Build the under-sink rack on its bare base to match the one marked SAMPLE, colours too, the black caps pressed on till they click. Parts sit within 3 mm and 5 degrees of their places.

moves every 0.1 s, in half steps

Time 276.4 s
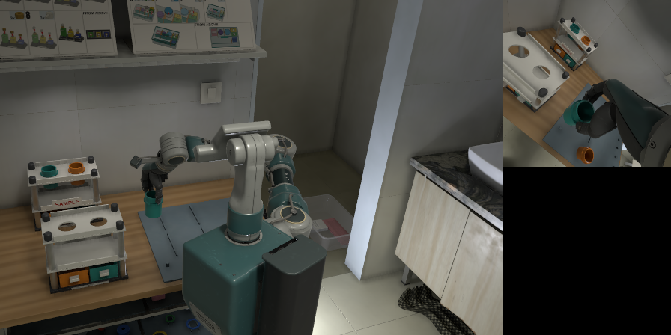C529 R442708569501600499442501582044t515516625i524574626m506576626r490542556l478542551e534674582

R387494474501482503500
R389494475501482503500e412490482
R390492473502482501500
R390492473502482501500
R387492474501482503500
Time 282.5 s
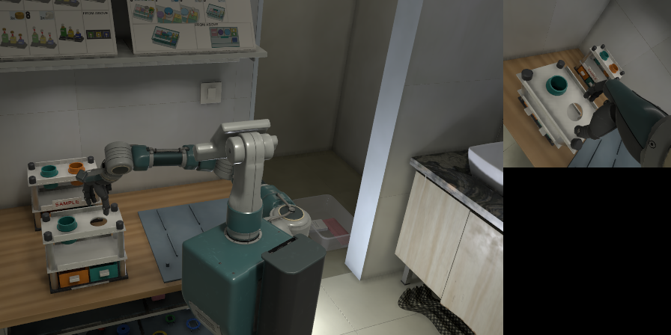C529 R408718563501600501429500571062t515508625i524585626m506586625r490540566l479539559e503677575

R606538521500520500500
R605538523498520499500
R608540522499520497500
R605538523501520498500
R606536521500520500500e593514511
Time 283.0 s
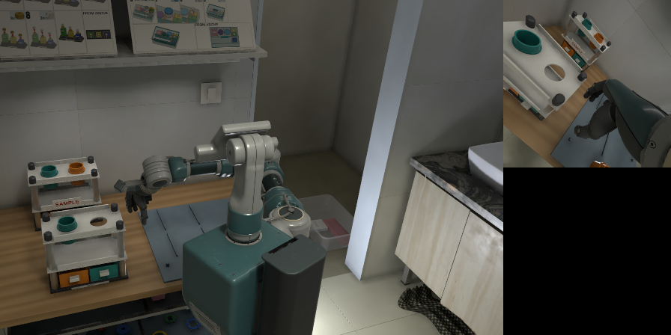C529 R436727570501600501443500582062t515508625i524585626m506586625r490540566l479539559e526683582

R605536523498520499500
R608538522498520499500
R605538523500520500500
R605536523500520500500
R605536523501520498500
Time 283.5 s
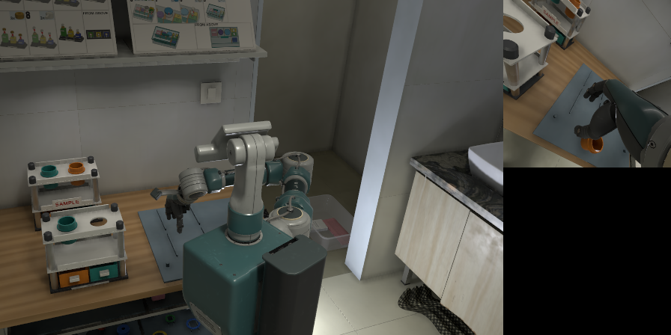C529 R463737576500600500459500591062t515508625i524585626m506586625r490540566l479539559e552687581

R606536521501520498500e604504475
R604536520500520500500e601498467
R595540521500520500500
R584550518500518500500
R558552512500512500500
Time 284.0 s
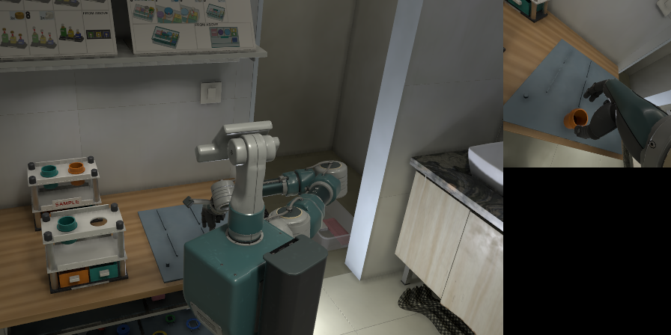C529 R489748582500600500475500597062t515508625i524585626m506586625r490540566l479539559e576688573

R528544505
R509530499
R501514498
hold
hold
hold
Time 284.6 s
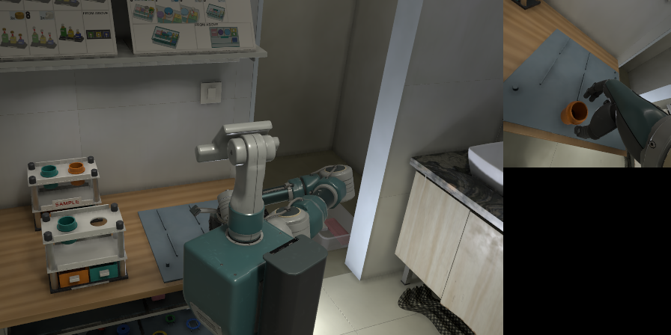C529 R493755583500600500477500597062t515508625i524585626m506586625r490540566l479539559e579689572

hold
R499498497
hold
hold
R499498497
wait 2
R497512497
R494526498
R494532498
R497530497
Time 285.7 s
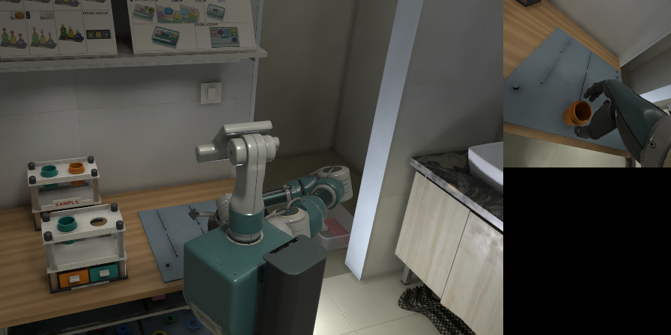C529 R492759583500600500477500597062t515508625i524585626m506586625r490540566l479539559e578691573

R501518498
hold
hold
hold
Rt500501500i500499500m500497500
Rt500504500i500496500m500495500
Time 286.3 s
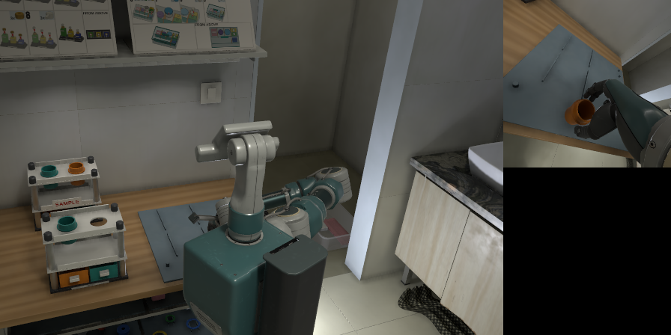C529 R492761583500600500477500597061t515509625i524585626m506584625r490540566l479539559e577692573

Rm500495500
Rt500504500i500496500m500495500
Rt500504500i500495500m500495500
Ri500495500m500495500
Rt500504500i500494500m500495500
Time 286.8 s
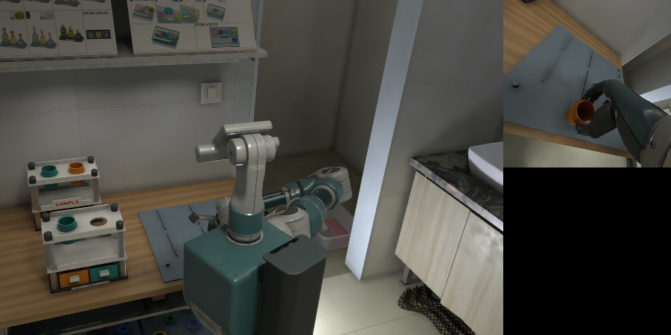C529 R492761583500600500477500597047t515514625i524577626m506576626r490540566l479539559e577692573

Rt500504500i500494500m500495500
Rt500499500i500494500m500500499
Rt500502499i499498499m500498499
Rt501509499i499497499m500496499r500500499l500500499
Rt501516498i499495499m500493499r500500497l500500497
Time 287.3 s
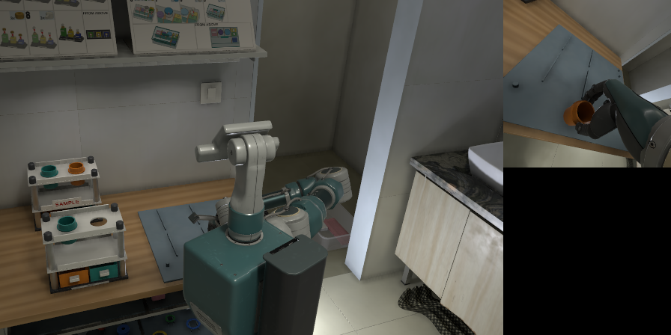C529 R492761583500600500477500597044t515515624i524574625m506575625r490540565l479539559e577692573

R499494497t501516498i499493499
R497472497i499492499m500491498r500500497l501501497
R493446495t501515498i499491499r500500497l501501498
R480424491500496500500r500500497l501501498
R457414488500490500500r500500497l500500498
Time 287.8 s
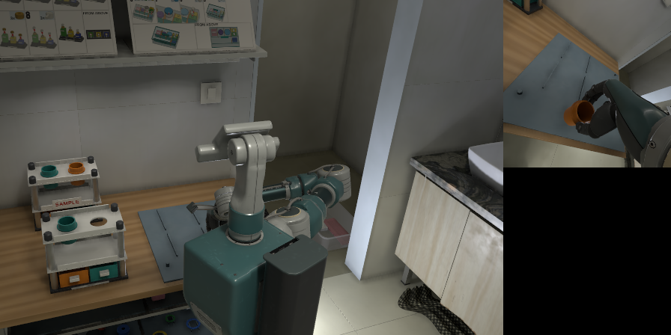C529 R489749582499600500476500597043t515516625i524573626m506574625r490540560l479540554e577690573

R431418484500486500500e450480526
R413430480500482500500i499492498r500501497l500500498e426478531
R405438477501480498500
R404440476501480498500
R404440476500480500500r499501499l500501499
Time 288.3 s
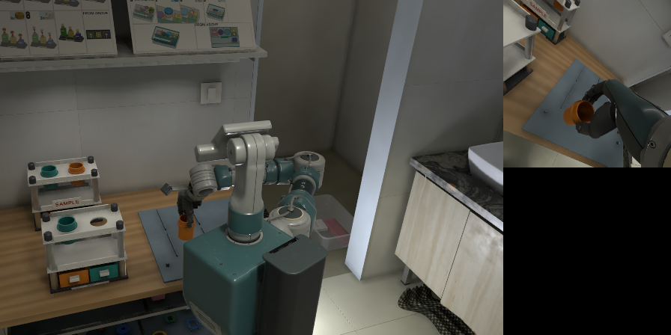C529 R466732578501600500460500592042t515516625i524573626m506573625r490541557l479540552e558685580

R404440476499480502500
R404440476499480502500
R402440476502480501500r500501499l500501499e412470504
R402440476502480501500e414464498
R402440476500480500500
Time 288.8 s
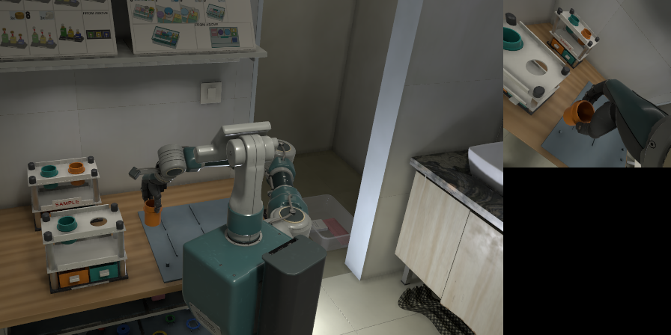C529 R441717573500600500444501583042t515516625i524573626m506573625r490542556l478542551e534678582

R404440476499480502500
R404440475499480502500
R404440476502480501500
R404444476502480501500
R404458476501482503500
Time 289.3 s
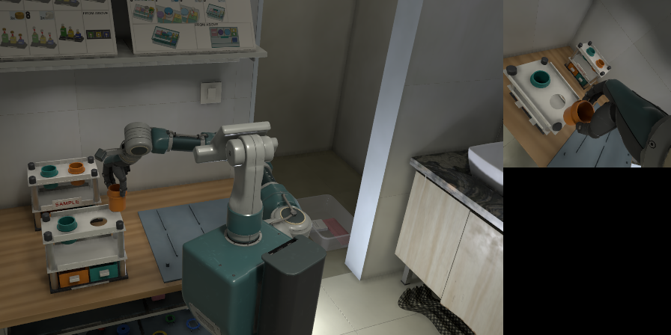C529 R416703567501600500430501572042t515516625i524573626m506573625r490542556l478542551e512671577

R412480478499482502500e434486472
R440520483502488501500e453508482
R471552492502494501500e478528495
R493560497e500532504
R500546500
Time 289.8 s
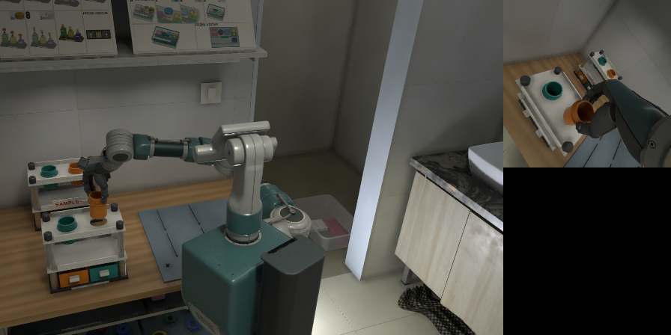C529 R405710565501600500425501566042t515516625i524573626m506573625r490542556l478542551e502673574

R502524496
hold
hold
hold
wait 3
R495506502502500496500
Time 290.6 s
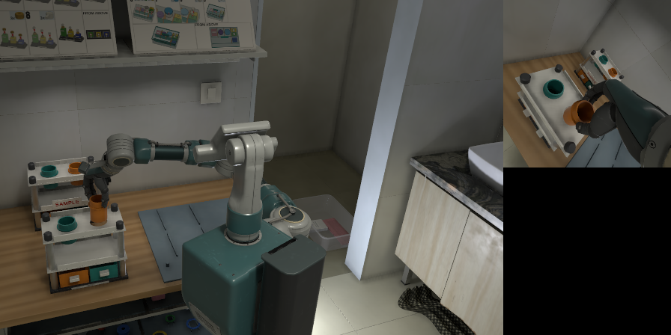C529 R405713565500600500425500566042t515516625i524573626m506573625r490542556l478542551e502675574

R490512504502500494500
R490516502502500494500
R496514498m499492497r500501500
R502516496
R502518496
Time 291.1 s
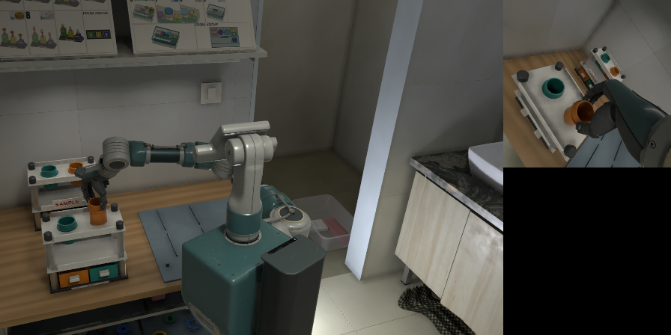C529 R403716566504600501425502566042t515516625i524573625m506573625r490543556l478542551e500676573

R502530496
R499540497
R499542497
R499534497
R502528496
